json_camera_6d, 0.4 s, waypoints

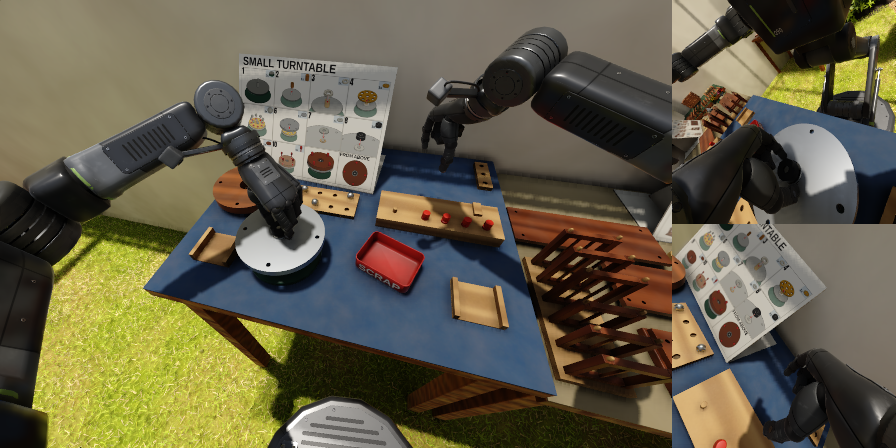R 213 -152 538, 2 65 76, -20 -74 64, 48, tips 15 4 125, 15 89 125, 7 44 74, -10 40 66, -22 39 59. L -113 5 489, 2 65 76, -75 -50 44, 24, tips 15 -20 124, 15 -74 126, 6 -44 74, -10 -40 66, -21 -39 60. Base. Head 6 40. Camera 465, -2 -65 -76
{"right": {"position": [0.213, -0.152, 0.538], "rotation": [-0.980, 0.161, -0.116, -0.198, -0.742, 0.640], "gripper": 0.048, "thumb": [0.015, 0.004, 0.125], "index": [0.015, 0.089, 0.125], "middle": [0.007, 0.044, 0.074], "ring": [-0.010, 0.040, 0.066], "little": [-0.022, 0.039, 0.059]}, "left": {"position": [-0.113, 0.005, 0.489], "rotation": [-0.666, 0.576, -0.474, -0.746, -0.497, 0.444], "gripper": 0.024, "thumb": [0.015, -0.020, 0.124], "index": [0.015, -0.074, 0.126], "middle": [0.006, -0.044, 0.074], "ring": [-0.010, -0.040, 0.066], "little": [-0.021, -0.039, 0.060]}, "base": [0.000, 0.000, 0.000], "head": [0.099, 0.702]}

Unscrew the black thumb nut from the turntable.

{"right": {"position": [0.213, -0.152, 0.539], "rotation": [-0.980, 0.161, -0.117, -0.199, -0.742, 0.641], "gripper": 0.048, "thumb": [0.015, 0.004, 0.125], "index": [0.015, 0.089, 0.125], "middle": [0.007, 0.044, 0.075], "ring": [-0.010, 0.041, 0.066], "little": [-0.021, 0.039, 0.059]}, "left": {"position": [-0.113, 0.005, 0.489], "rotation": [-0.665, 0.576, -0.476, -0.747, -0.497, 0.442], "gripper": 0.001, "thumb": [0.015, -0.028, 0.124], "index": [0.015, -0.065, 0.125], "middle": [0.006, -0.044, 0.075], "ring": [-0.010, -0.041, 0.065], "little": [-0.021, -0.039, 0.060]}, "base": [0.000, 0.000, 0.000], "head": [0.100, 0.701]}
